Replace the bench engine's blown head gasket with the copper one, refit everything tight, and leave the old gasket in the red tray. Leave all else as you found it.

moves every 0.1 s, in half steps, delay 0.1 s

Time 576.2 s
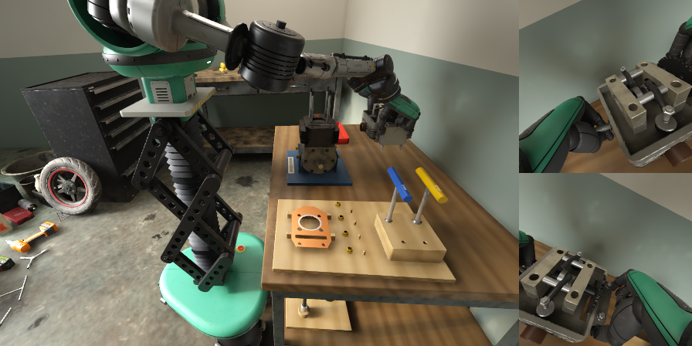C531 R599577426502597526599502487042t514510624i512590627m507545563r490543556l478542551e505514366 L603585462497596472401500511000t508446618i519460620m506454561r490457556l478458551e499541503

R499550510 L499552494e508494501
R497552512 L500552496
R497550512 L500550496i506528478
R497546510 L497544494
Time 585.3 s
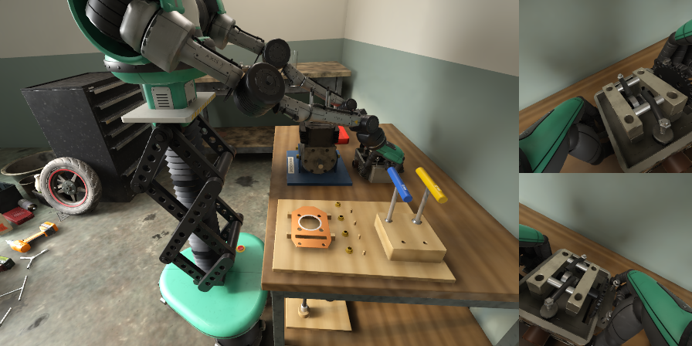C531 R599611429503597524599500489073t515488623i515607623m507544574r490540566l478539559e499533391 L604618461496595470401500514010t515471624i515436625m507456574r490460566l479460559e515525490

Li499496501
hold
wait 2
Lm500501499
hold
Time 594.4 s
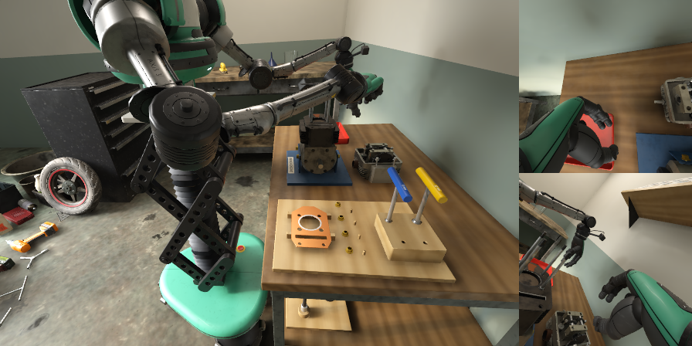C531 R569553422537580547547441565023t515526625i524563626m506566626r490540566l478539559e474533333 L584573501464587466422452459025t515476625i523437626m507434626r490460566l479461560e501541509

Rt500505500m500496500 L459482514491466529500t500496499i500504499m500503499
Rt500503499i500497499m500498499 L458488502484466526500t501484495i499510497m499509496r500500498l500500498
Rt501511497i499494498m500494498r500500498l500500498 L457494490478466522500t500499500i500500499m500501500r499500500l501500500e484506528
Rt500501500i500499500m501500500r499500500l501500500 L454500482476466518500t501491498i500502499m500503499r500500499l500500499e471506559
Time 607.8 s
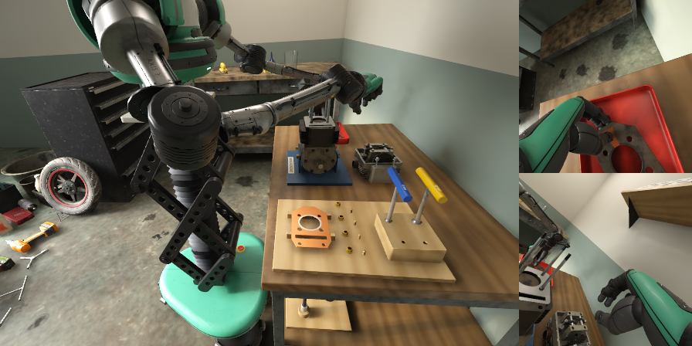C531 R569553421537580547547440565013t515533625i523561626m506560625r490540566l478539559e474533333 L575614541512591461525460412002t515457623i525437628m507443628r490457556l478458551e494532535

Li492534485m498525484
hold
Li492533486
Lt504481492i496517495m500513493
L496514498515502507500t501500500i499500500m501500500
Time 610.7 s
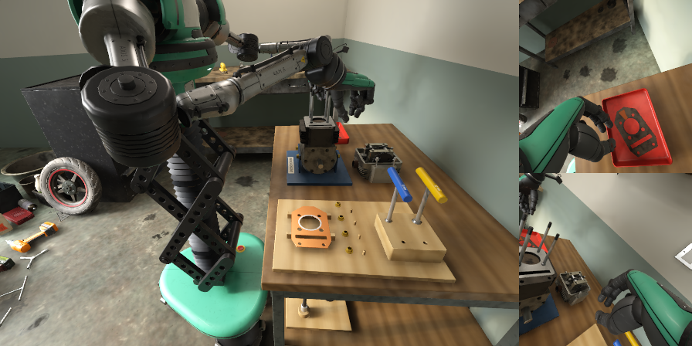C531 R553553399520597516587474543013t515533625i523561626m506560625r490540566l478539559e461522320 L572572533513590458517456412016t515468625i524437626m506437625r490460566l479461559e486520551

R451500426483542532500 L503468462510544475500
R455516420487542529500 L503482466510548475500
R456532416490542527500 L503486468510548473500
R460550411494538523500 L503486470510548473500
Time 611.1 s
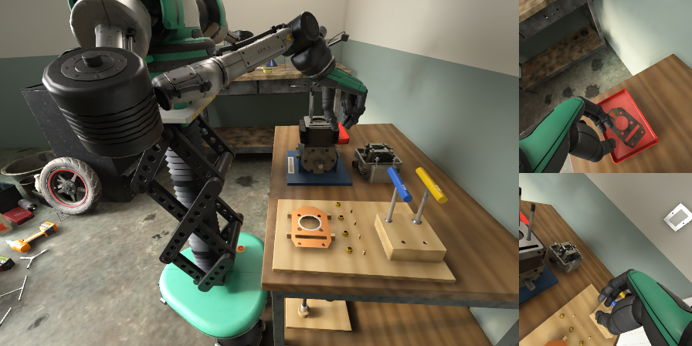C531 R545553385505600503598494520013t515533625i523561626m506560625r490540566l478539559e458517318 L573566526516590459487461409016t515468625i524437626m506437625r490460566l479461559e482518554

R466560411497536516500 L503486468512546473500
R468566411499534512500 L503486468512546473500
R470566412501534510500 L501488468512548473500
R470562416501536512500 L501486470510548473500
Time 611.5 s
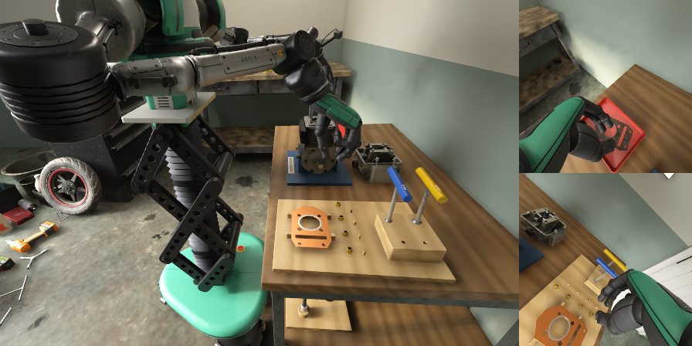C531 R537565367493600501600507494013t515533625i523561626m506560625r490540566l478539559e449510313 L573563520520590461452474416016t515468625i524437626m506437625r490460566l479461559e476514558

R471558424501540512500 L503486470510548473500
R475546442503546514500 L503488470510546475500
R480534460505550514500 L503488470512546475500
R484524475507552513500 L503488470512546473500
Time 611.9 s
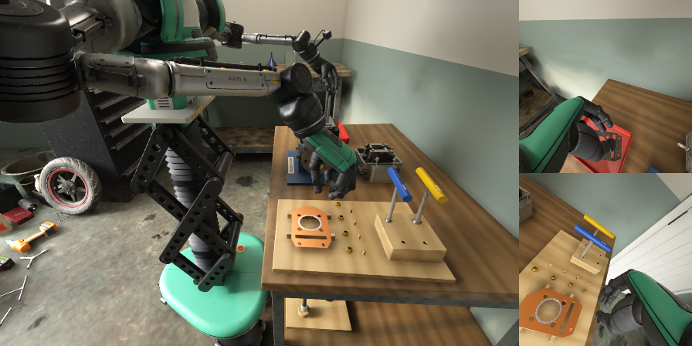C531 R531577351485599507592517464013t515533625i523561626m506560625r490540566l478539559e445506312 L574561513523589460421493439016t515468625i524437626m506437625r490460566l479461559e470508562

R484520483507552511500 L503488470510548473500
R485518487509552511500 L501488470510548473500
R487520489511552511500e510516505 L503486470510546473500
R489524491513554511500e513518507 L503488470512546473500
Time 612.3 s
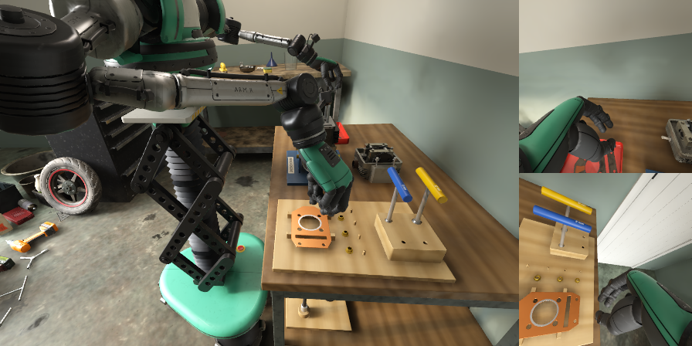C531 R527581348481596520571527435013t515533625i523561626m506560625r490540566l478539559e446510313 L575558507527587458406513468016t515468625i524437626m506437625r490460566l479461559e467504564

R491526495515552511500 L503488470512548473500
R492532497517552509500 L503488470510548475500
R494532499517550507500 L503488470510546475500
R496528498514542505500 L504490476508538477500
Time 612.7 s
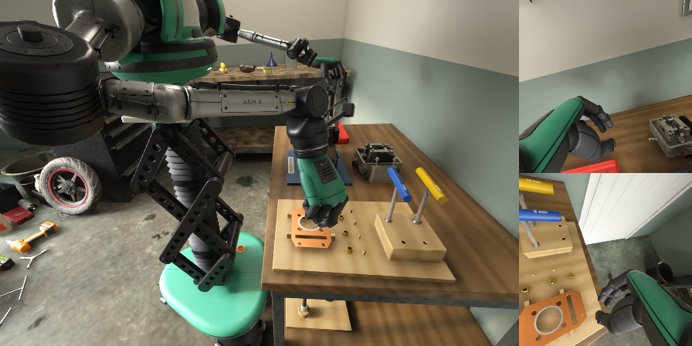C531 R526587348485592536541539418013t515533625i523561626m506560625r490540566l478539559e447513314 L575556501528585456405532501016t515468625i524437626m506437625r490460566l479461559e467503564

R498520500510532503500 L502492482507528483500
R498518498508526503500 L501494486505524488500
R498518500508524503500 L501494486507522487500
R498520500510526503500 L503494486507524485500
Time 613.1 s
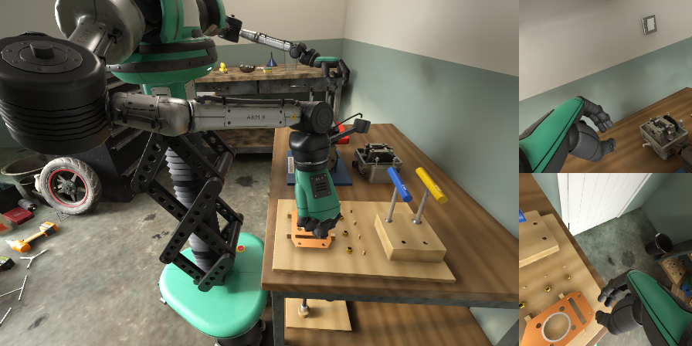C531 R526591348492588546521547414013t515533625i523561626m506560625r490540566l478539559e447516315 L576554497529584454412542521016t515468625i524437626m506437625r490460566l479461559e469502563

R498520500510528503500 L502494482507528485500
R496522498510530503500 L502492480507530483500
R496532500512532503500 L502492476508534481500
R496546502512534503500 L501490472510540477500
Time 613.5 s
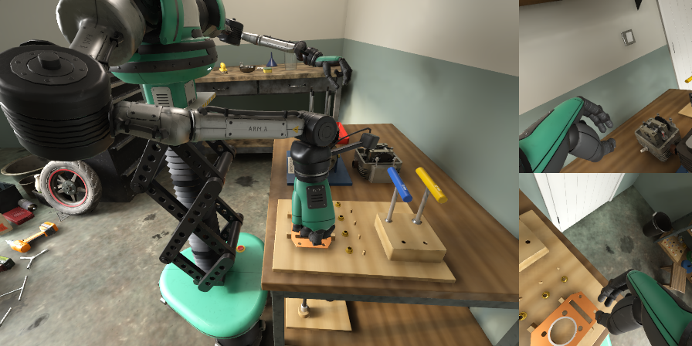C531 R526595348498585552505552415013t515533625i523561626m506560625r490540566l478539559e447518315 L576553494529583452421549536016t515468625i524437626m506437625r490460566l479461559e470507562

R498552502510526503500 L503488468510546475500
R498550502 L503488466512548473500
R500536502 L504490455512546475500
R500518502 L501494442510540477500
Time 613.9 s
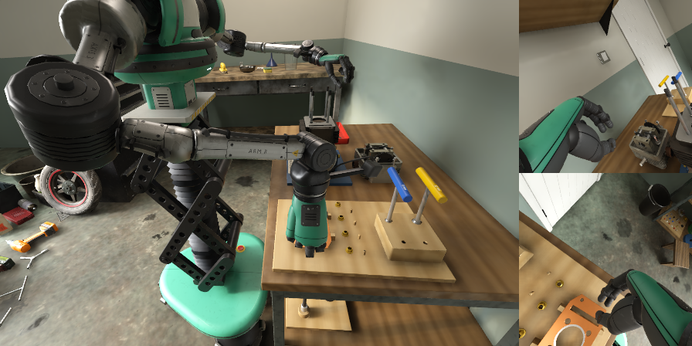C531 R525604349506581558489558419013t515533625i523561626m506560625r490540566l478539559e447522318 L577550488529581449444557560016t515468625i524437626m506437625r490460566l479461559e474518557

L500500430507530483500e537526469
L495506426503516490500
L496506432
L493506442
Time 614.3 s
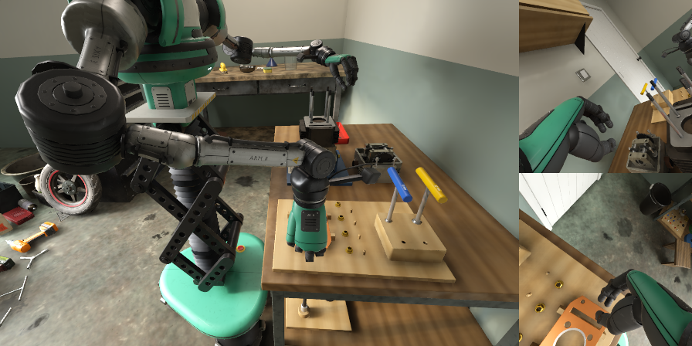C531 R526607349506582558490558419013t515533625i523561626m506560625r490540566l478539559e448524318 L577550475528580447466560573016t515468625i524437626m506437625r490460566l479461559e481524551

L496504460500500500500
L498502482
hold
hold
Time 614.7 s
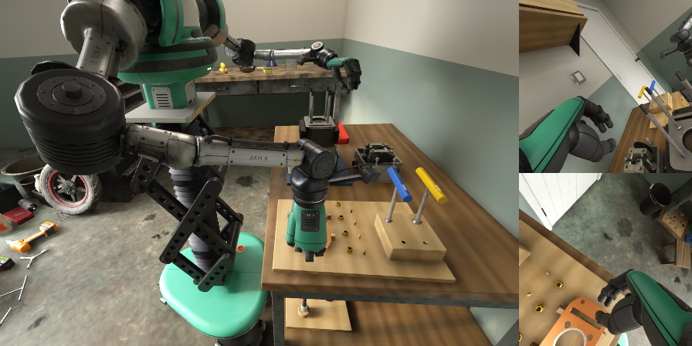C531 R525607349506582557490558419013t515533625i523561626m506560625r490540566l478539559e448524318 L576551466528580447467560573016t515468625i524437626m506437625r490460566l479461559e483526549

hold
R500502500
R500514504
R501528508
R501536510502500498500
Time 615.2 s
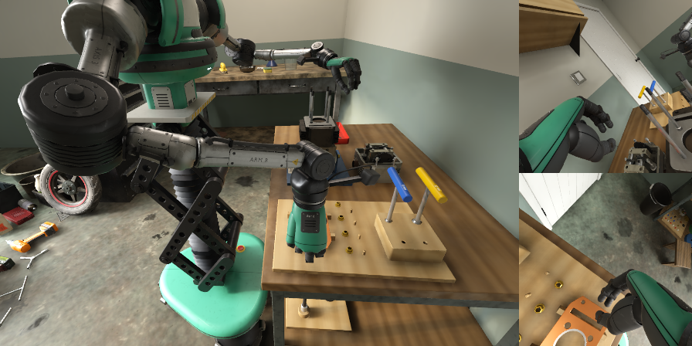C531 R526609350506582558490558419013t515533625i523561626m506560625r490540566l478539559e448525319 L576551466528580447467560573016t515468625i524437626m506437625r490460566l479461559e483526549

R501534510
R501524514
R501512516
R501504510
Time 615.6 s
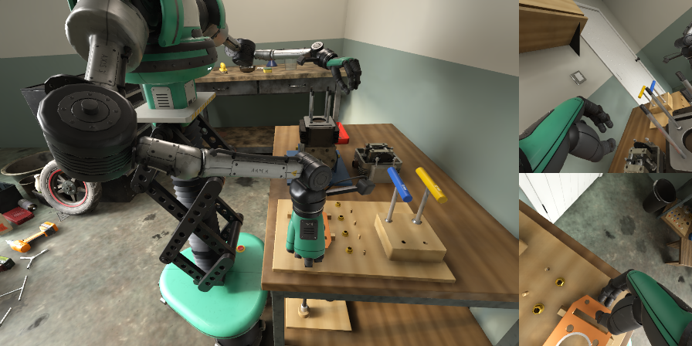C531 R526614352507581558490559420013t515533625i523561626m506560625r490540566l478539559e448528321 L576551466528580447467560573016t515468625i524437626m506437625r490460566l479461559e483526549

hold
hold
Rm500501500
R500502502t500501500i500494500m500495500
hold
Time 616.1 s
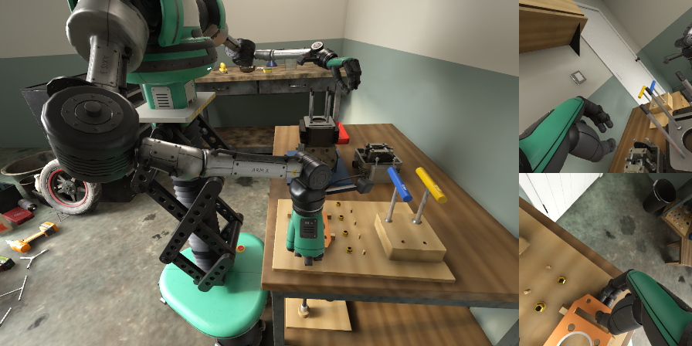C531 R526614353507581558490558419013t515532625i523561626m506560625r490540566l478539559e449529321 L576551466528580447467560573016t515468625i524437626m506437625r490460566l479461559e483526549

R500502502i500494500m500495500
R500502502502500500500t500502500m500499500
R500502504506500499500t501509497i499496498m500497498r500500499
R500502504508500499500t501510497m500498498r500500498l501500499
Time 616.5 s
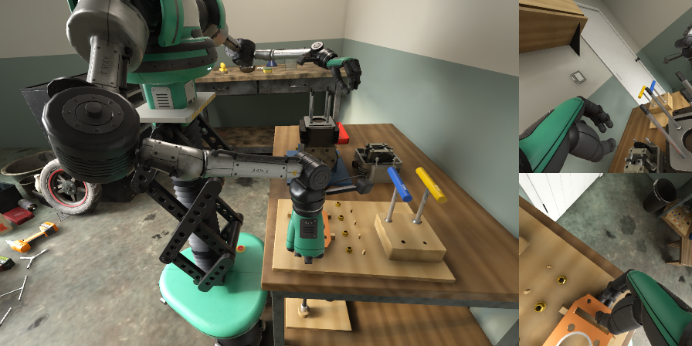C531 R526615353507581558490559420008t515532625i524555626m506556626r490540566l478539559e449529321 L576551466528580447467560573016t515468625i524437626m506437625r490460566l479461559e483526549

R500500504510500499500t501510497i499496498m500496498l501500498
R500500502510500499500i499495499r500500498
R500498500514500499500t501510498m500496499l500501498
R500492500524500498500t501510497i499494498r500501498
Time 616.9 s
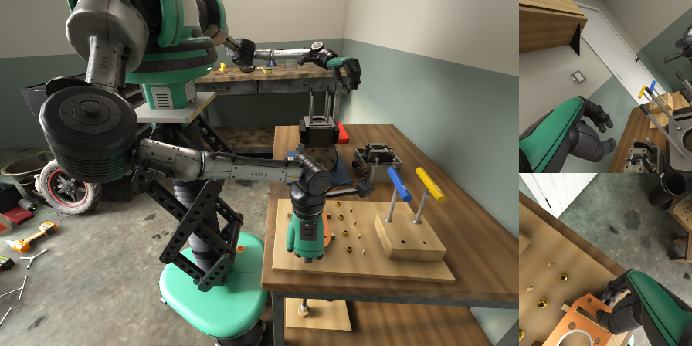C531 R526615354508577564490564424005t515535624i523555625m506555625r490540564l479539558e448529321 L576551466528580447467560573016t515468625i524437626m506437625r490460566l479461559e483526549

R498484500536500497500t501510497i499493497m499495498
R498474496544500494500t501511497i499492497m499494497r500501498l500500499
R499470490548500494500
R499468488548500494500t501512496m500495498l500500499
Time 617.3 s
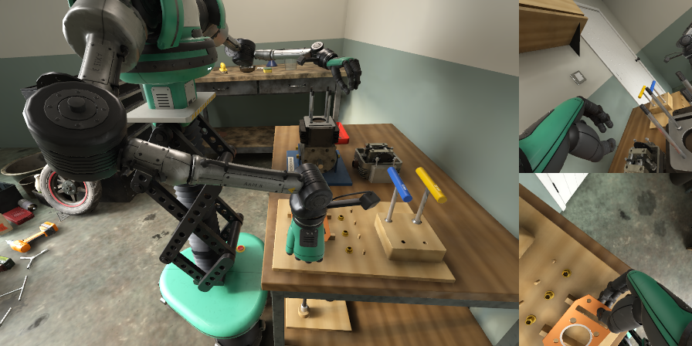C531 R526611355509561579492579440000t515538623i523552625m506553624r490541562l479540556e446527320 L576551466528580447467560573016t515468625i524437626m506437625r490460566l479461559e483526549

R499464490548500496500t501513495i498494498m500495498r500500499
R499456492548500494500t501515495i498494498m500494498
R499446494550500494500t502515494i498493497m500494497l501500499e498504502
R499438492550500494500t502517493m499494497r500500499
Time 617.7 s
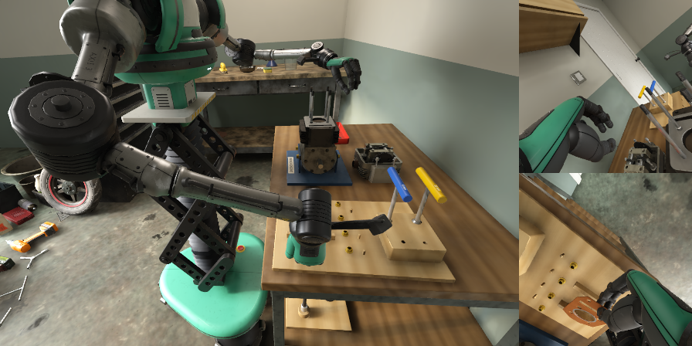C531 R526601353512528595496596472000t515539624i523551625m506551624r490541561l478540555e443527320 L576551466528580447467560573016t515468625i524437626m506437625r490460566l479461559e483526549

R499436492546498494500t502519493i498492497m499493497
R497446494540498494500
R498460496530500497500t502520491i498491496r499501499l500501499
R500480498516500499500t502522491i498489496m499492496
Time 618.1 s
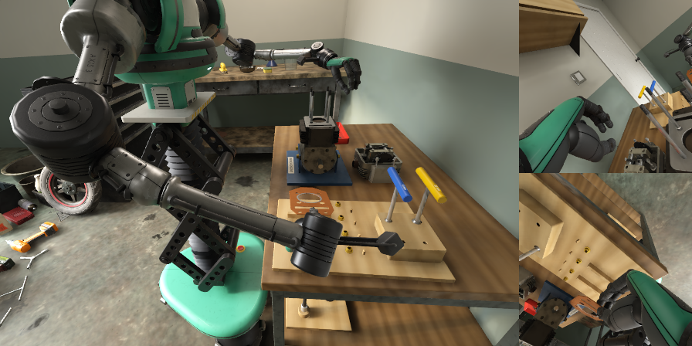C531 R526589351512498599500600501000t515539624i523551625m506550624r490541560l479540554e444529321 L576551466528580447467560573016t515468625i524437626m506437625r490460566l479461559e483526549

R500494500506500499500t502523490m499491495r500501499
Rt503524489i497489495m500490495r500500499l500500499
hold
R500498502t503526488i497488495r500500499
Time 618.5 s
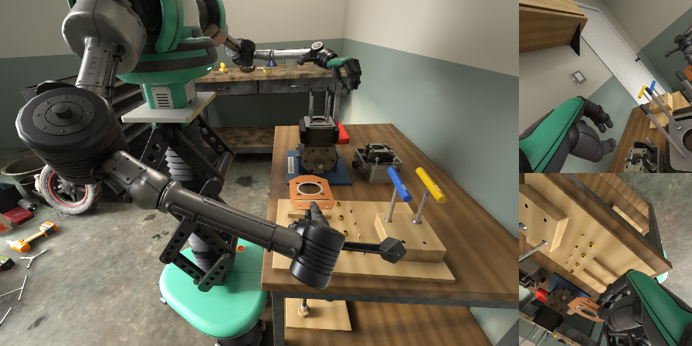C531 R526587351512494599501600506000t515539624i523550625m507550624r490542559l478541553e444529321 L576551466528580447467560573016t515468625i524437626m506437625r490460566l479461559e483526549

R505482512t503527487i497488494m497490494
R512462523502500502500t503528486m497489494r500501499l500500499
R522436538504500502500t503530485i496488494m497488493
R529418550506502501500
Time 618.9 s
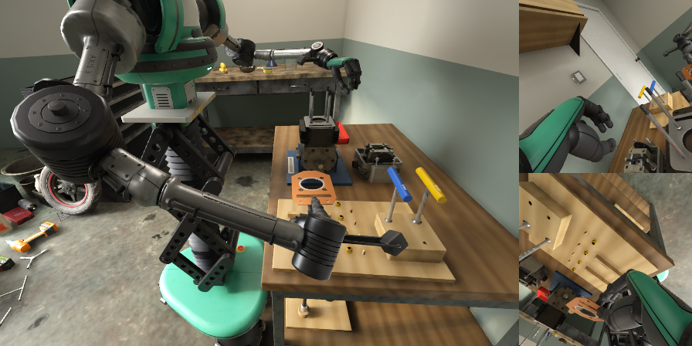C531 R527584353512493599500600507000t516539624i523550625m508550624r490542558l478541553e443528320 L576551466528580447467560573016t515468625i524437626m506437625r490460566l479461559e483526549

R531406557506502499500t504531484i496486493r500500499
R531406559506502499500
R532412567t505532483i495485493m503488493l500501499
R529420576504502502500i499482491r500501499
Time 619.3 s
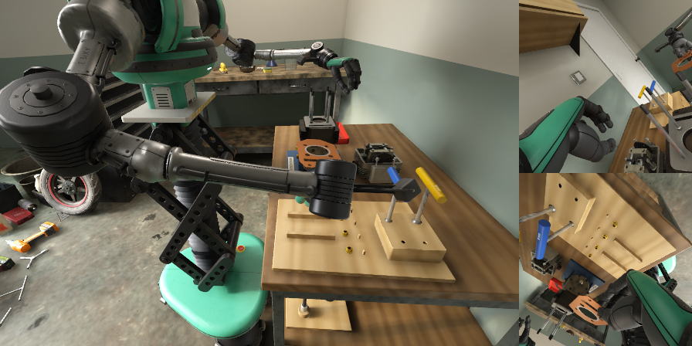C531 R534564366513490599500599510000t515540624i519552625m502549623r490542557l478541552e444523318 L576551466528580447467560573016t515468625i524437626m506437625r490460566l479461559e483526549

R528428588
R525436594502500500500t503532484i495483492
R525440596
R525442596
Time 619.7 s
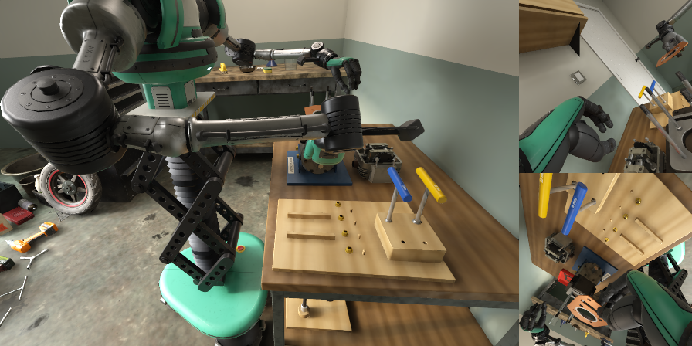C531 R538551381514489598499599512000t516540624i524550625m504549624r490543556l478542551e447524318 L576551466528580447467560573016t515468625i524437626m506437625r490460566l479461559e483526549

R523452600t503532483i494485493
R520464607e548520522
R518480611500502500500
R516492613
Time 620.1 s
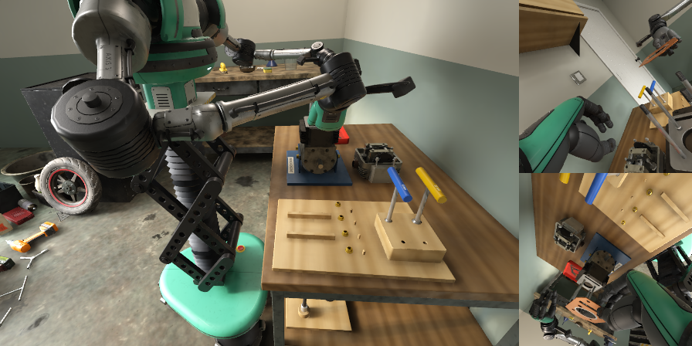C531 R543541404513488598499599512000t516539624i526549625m504550624r490543556l478542551e459529323 L576551466528580447467560573016t515468625i524437626m506437625r490460566l479461559e483526549

R514502615
R514504613
R511508601
R510512585
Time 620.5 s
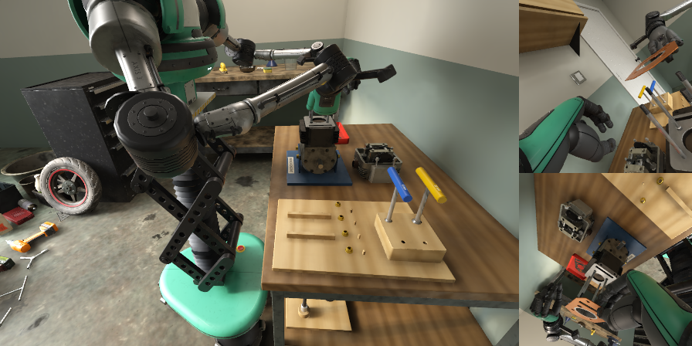C531 R546541427513488598499599512000t515539624i526549625m504550624r490543556l478542551e469535333 L576551466528580447467560573016t515468625i524437626m506437625r490460566l479461559e483526549

R507522554
R502526522
R500524500
Rt503533482i493485492
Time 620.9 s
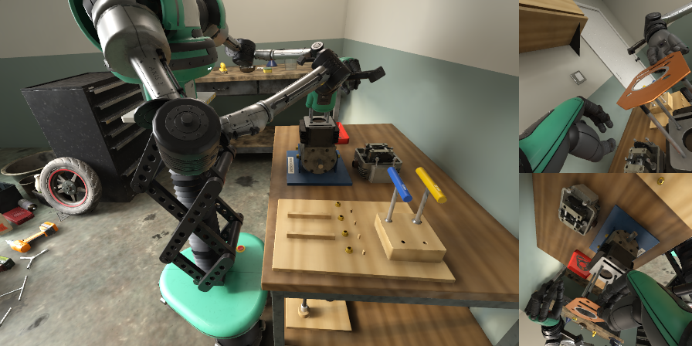C531 R547545436514489598499599512000t515539624i526549625m504550624r490543556l478542551e472538337 L576551466528580447467560573016t515468625i524437626m506437625r490460566l479461559e483526549

hold
hold
R498500504494498503500
R497500506491496507500
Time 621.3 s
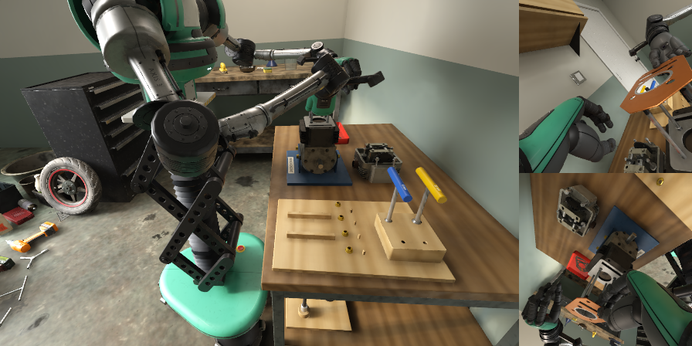C531 R547546436514489598499599511000t515540624i524549625m504550624r490543556l478542551e472538337 L576551466528580447467560573016t515468625i524437626m506437625r490460566l479461559e483526549

R496500504493496507500
hold
hold
hold
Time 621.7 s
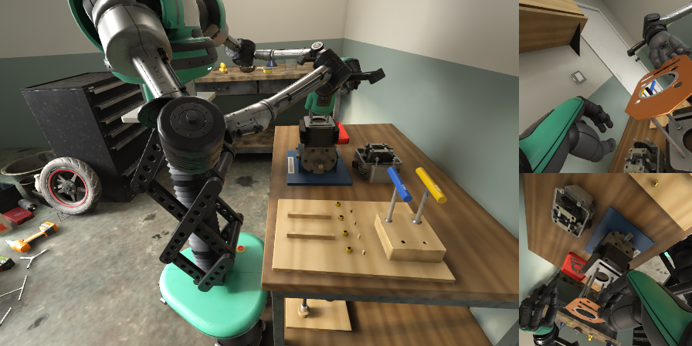C531 R547546437512494599495600507000t515540624i524549625m504550624r490543556l478542551e474537338 L576551466528580447467560573016t515468625i524437626m506437625r490460566l479461559e483526549

R500502500
R498504500502498500500i494484491
R498506500
R500504500
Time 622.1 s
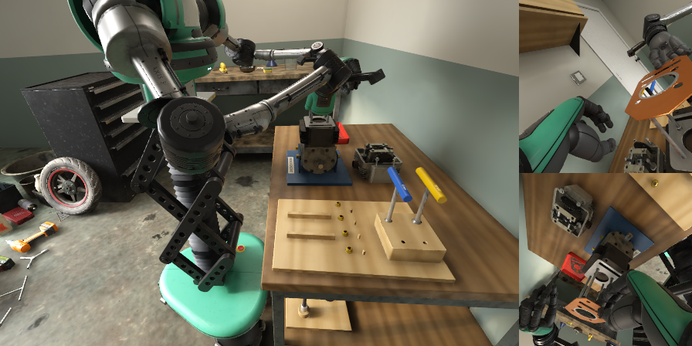C531 R547547437511493599495600507000t514540624i524549625m504550624r490543556l478542551e474537338 L576551466528580447467560573016t515468625i524437626m506437625r490460566l479461559e483526549

R500504500
R500504500
R500504500
R500504500
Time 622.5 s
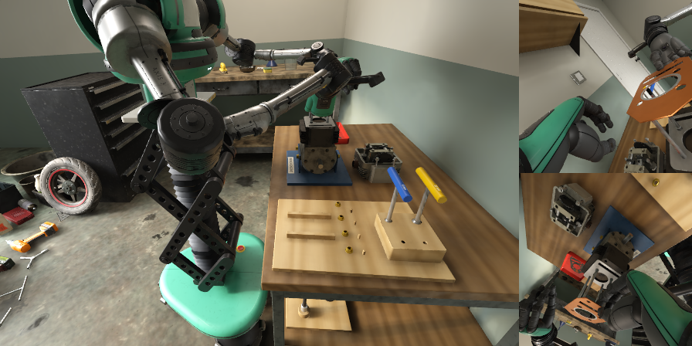C531 R547548437511493599495600508000t514540624i524549625m504550624r490543556l478542551e473538338 L576551466528580447467560573016t515468625i524437626m506437625r490460566l479461559e483526549

R498506500
R498506500
R500508500
R500506500
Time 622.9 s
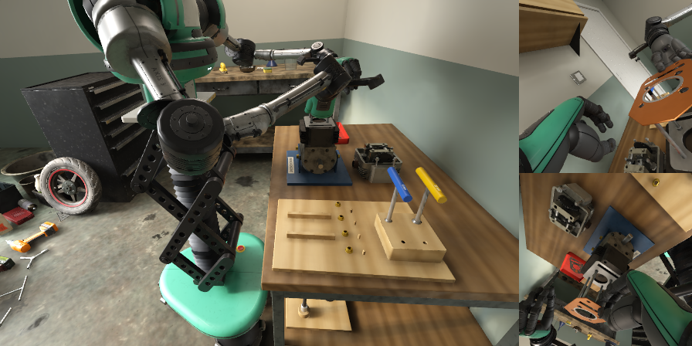C531 R547549437511493599495600508000t514540624i524549624m504550624r490543556l478542551e473538338 L576551466528580447467560573016t515468625i524437626m506437625r490460566l479461559e483526549

R500504500
hold
hold
hold
R500510500
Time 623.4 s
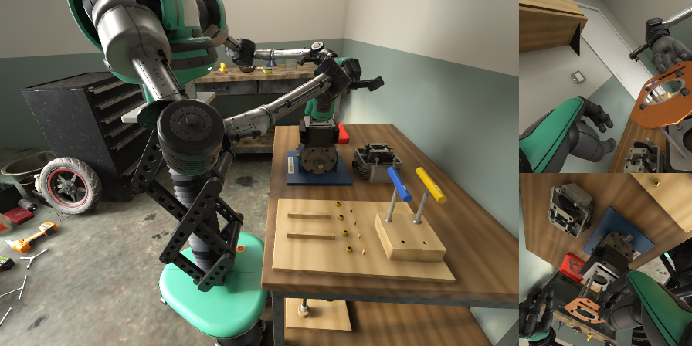C531 R547550437511493599495600508000t514540624i524549624m504550624r490543556l478542551e473538338 L576551466528580447467560573016t515468625i524437626m506437625r490460566l479461559e483526549

R500522500500498500500
R500530500
R500530500498498500500
R500530500
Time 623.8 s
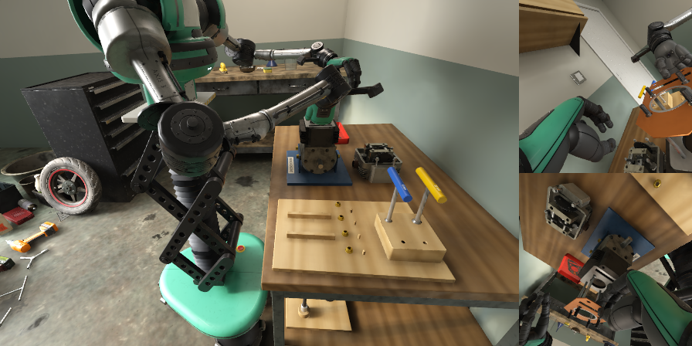C531 R547554437510493599495600508000t514540624i524549624m504550624r490543556l478542551e472539339 L576551466528580447467560573016t515468625i524437626m506437625r490460566l479461559e483526549

R500526500498498500500i495483491
R500516500
hold
hold
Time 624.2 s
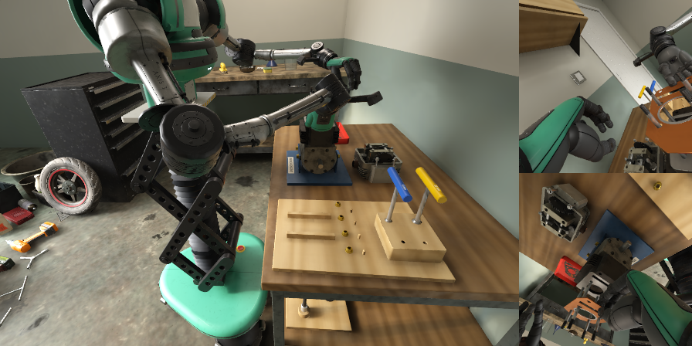C531 R547559437509494599495600506000t514540623i522549625m504550624r490543556l478542551e472541340 L576551466528580447467560573016t515468625i524437626m506437625r490460566l479461559e483526549

hold
R500512500
R500526500
R500534498500500498500
R500532498498500498500
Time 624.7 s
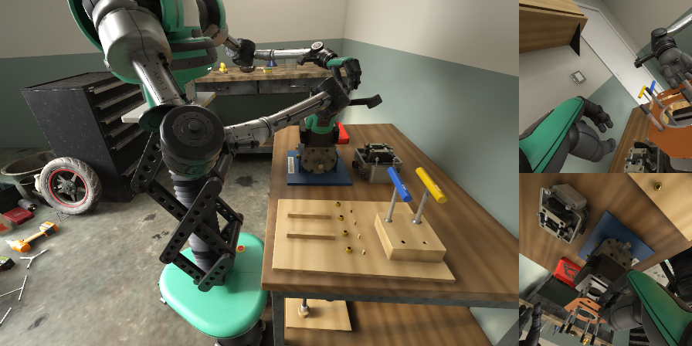C531 R547562437509494599495600506000t514540623i522549625m504550624r490543556l478542551e471542341 L576551466528580447467560573016t515468625i524437626m506437625r490460566l479461559e483526549

R500524498488500499500
R500514502478500500500
R500504502468498499500
R500502504464498499500
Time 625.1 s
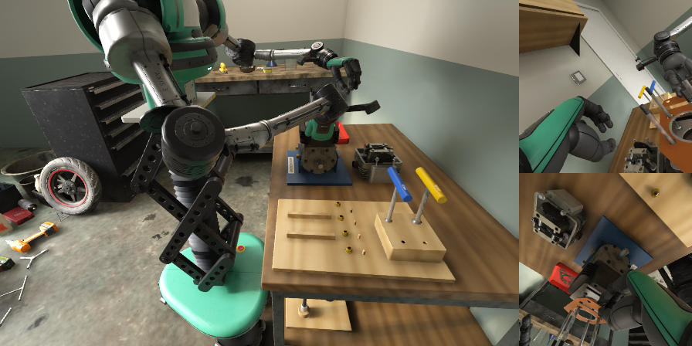C531 R547567437509501600496600499000t514540623i522549625m504550624r490543556l478542551e473541341 L576551466528580447467560573016t515468625i524437626m506437625r490460566l479461559e483526549

R500498504462498499500
R498498504466498499500
R498498502478500500500
hold
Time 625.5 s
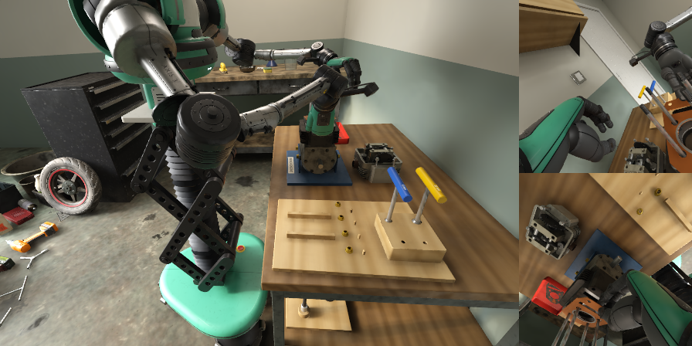C531 R547568437507528596497596472000t514540623i522550625m504550624r490543556l478542551e480536342 L576551466528580447467560573016t515468625i524437626m506437625r490460566l479461559e483526549

R500500500498500500500m501486492
hold
hold
R500498500496500500500t502517493i498490496m500493496
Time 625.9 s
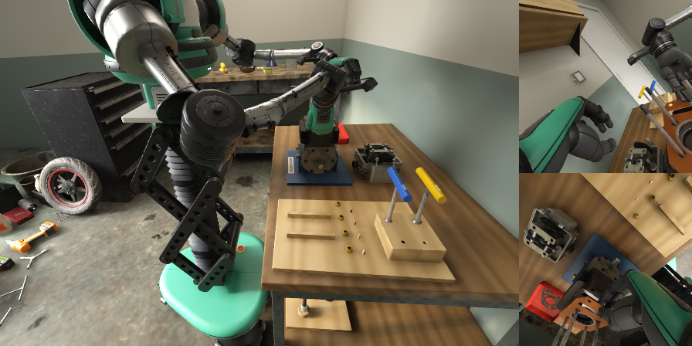C531 R547568438508530595497595470000t514540623i522550625m505551625r490543556l478542551e481536343 L576551466528580447467560573016t515468625i524437626m506437625r490460566l479461559e483526549

R500498502492500501500t499500500i500499500m499500500
R500496502484500501500t500499500i500501500m499501500
R500496502478500502500t500499500i500501500m499501500
R500496500472500503500t500499499i500502499m499502499e535478515
